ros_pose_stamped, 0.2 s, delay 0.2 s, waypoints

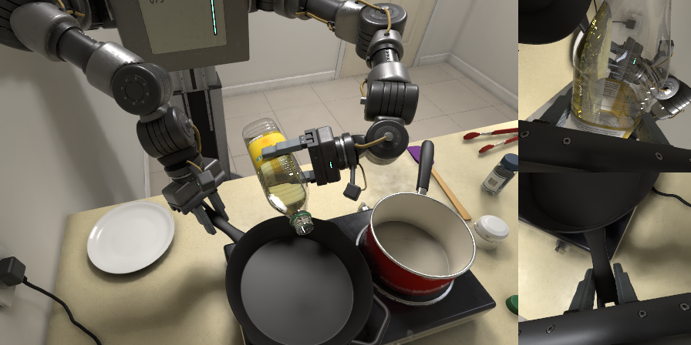R 669 -33 130, 34 25 -91, 60 -80 0, 27. L 634 97 216, -24 -93 -28, -7 -27 96, 77. Camera 1036 -44 656, -66 18 -73, 27 96 -1
right_pose: {position: {x: 0.6690, y: -0.0335, z: 0.1300}, orientation: {x: -0.927, y: -0.307, z: -0.206, w: 0.068}}
right_gripper: {position: 0.0269}
left_pose: {position: {x: 0.6342, y: 0.0968, z: 0.2156}, orientation: {x: 0.794, y: -0.100, z: -0.078, w: 0.594}}
left_gripper: {position: 0.0769}

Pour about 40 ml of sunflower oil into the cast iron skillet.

right_pose: {position: {x: 0.6680, y: -0.0338, z: 0.1295}, orientation: {x: -0.928, y: -0.305, z: -0.203, w: 0.066}}
right_gripper: {position: 0.0148}
left_pose: {position: {x: 0.6343, y: 0.0968, z: 0.2256}, orientation: {x: 0.788, y: -0.067, z: -0.122, w: 0.600}}
left_gripper: {position: 0.0682}
